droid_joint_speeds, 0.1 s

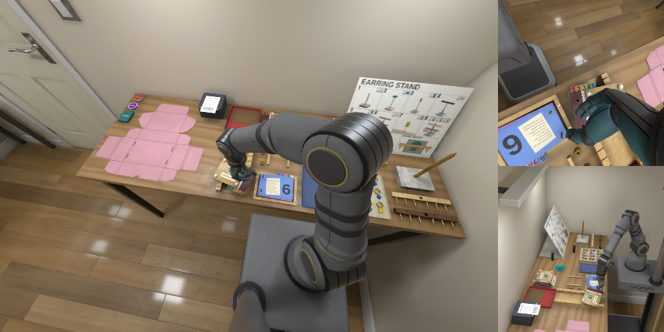R joints -25 21 25 116 -21 49 -43, 312 216 104, 23 -66 -72, -19 69 -70, 27, tips 13 20 105, 17 59 105, 3 60 105. Torso joints 553. Base. Head 9 60. Camera 5 171 709, 50 8 -86, 16 -99 0

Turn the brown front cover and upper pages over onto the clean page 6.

[-0.14, -0.01, 0.24, 0.13, -0.26, -0.07, -0.61, 0.66, 0.000, 0.000, 0.000, 0.000, 0.000, 0.000, 0.000, 0.000, 0.000, 0.000, 0.000, 0.000, 0.00, 0.00, 0.00]
